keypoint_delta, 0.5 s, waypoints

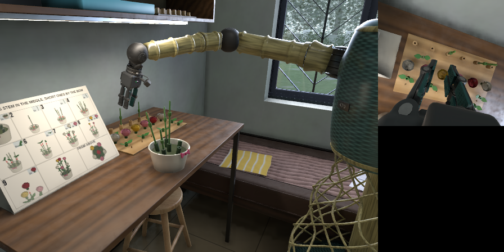R -273 330 1204, -28 94 18, 47 -3 88, 30. Camera 493, 1 34 94, 100 -2 0

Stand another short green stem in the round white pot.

R454520561497499496497502496
